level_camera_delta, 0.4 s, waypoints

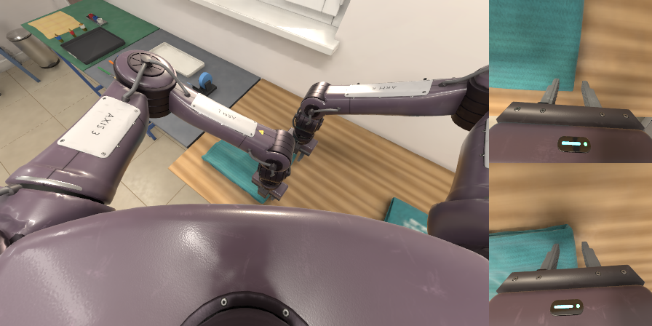R 207 603 329, 4 100 -4, 79 -6 -61, 44. L 84 603 166, 5 100 -4, 79 -6 -61, 44. Base. Camera 665, 0 90 44, 100 0 0

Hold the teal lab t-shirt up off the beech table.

R496534504501499499500 L496534503500500499500 B500500500
